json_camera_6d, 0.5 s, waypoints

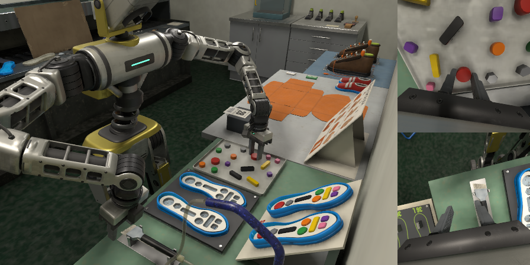R -194 237 754, -24 74 62, 55 -42 72, 50. L 227 87 1204, 1 86 51, -57 -42 71, 34. Base. Camera 1512, -1 -86 -51
{"right": {"position": [-0.194, 0.237, 0.754], "rotation": [-0.801, -0.516, 0.304, 0.547, -0.425, 0.722], "gripper": 0.050}, "left": {"position": [0.227, 0.087, 1.204], "rotation": [-0.825, 0.294, -0.483, -0.566, -0.418, 0.711], "gripper": 0.034}, "base": [0.000, 0.000, 0.000]}

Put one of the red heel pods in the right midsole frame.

{"right": {"position": [-0.194, 0.237, 0.754], "rotation": [-0.801, -0.515, 0.304, 0.547, -0.425, 0.722], "gripper": 0.050}, "left": {"position": [0.192, 0.067, 1.160], "rotation": [-0.812, 0.303, -0.499, -0.584, -0.409, 0.701], "gripper": 0.028}, "base": [0.000, 0.000, 0.000]}
